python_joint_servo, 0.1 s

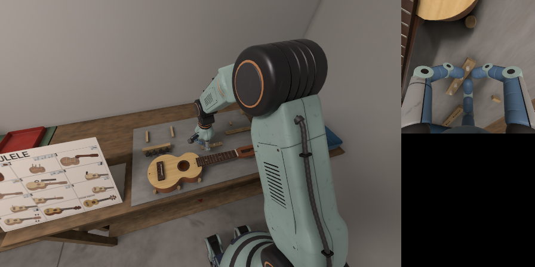R joints -7 28 105 -2 38 8, 470 58 46, 1 0 -100, 100 1 1, 14, tips 0 -16 132, 13 8 132, -13 8 132. Torso joints 263. Base. Camera 47 190 667, 62 -16 -77, -26 -97 0
arm.servo_j([-0.118, 0.495, 1.824, -0.030, 0.667, 0.131])
arm.gripper.move(0.014)
arm.move_thumb(0.000, -0.016, 0.132)
arm.move_index(0.013, 0.008, 0.132)
arm.move_middle(-0.013, 0.008, 0.132)
torso.move(0.263)
base.move(0.000, 0.000, 0.000)

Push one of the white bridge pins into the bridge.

arm.servo_j([-0.116, 0.515, 1.828, -0.030, 0.643, 0.129])
arm.move_thumb(0.000, -0.015, 0.132)
arm.move_middle(-0.013, 0.008, 0.133)
